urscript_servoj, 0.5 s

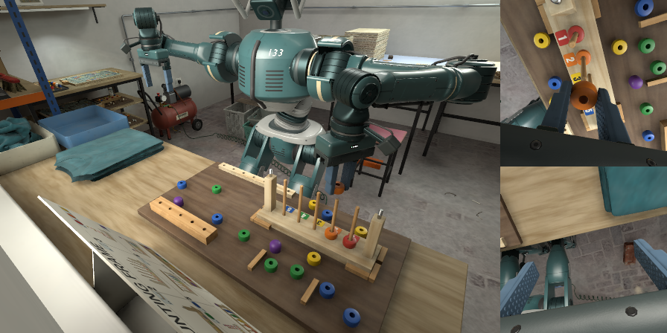R joints 120 82 -88 131 -66 110 -127, 286 -321 282, 0 0 -100, 0 -100 0, 110. L joints 120 82 -113 116 -83 94 -87, 367 385 186, 0 -1 -100, 87 -50 1, 28. Torso joints 332. Base. Camera 848 534 530, -66 -53 -52, -61 79 -3
servoj([2.0864, 1.4311, -1.5423, 2.2819, -1.1454, 1.9219, -2.2128]) # right
rq_move(0) # right
servoj([2.0944, 1.4394, -1.9755, 2.0266, -1.4546, 1.6365, -1.5149]) # left
rq_move(189) # left
set_torso([0.332])
set_base([0.000, 0.000, 0.0000])

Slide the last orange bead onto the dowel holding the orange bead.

servoj([2.0596, 1.4473, -1.9917, 2.0204, -1.4901, 1.5984, -1.5295]) # left
rq_move(201) # left
set_base([0.000, 0.000, -0.0001])
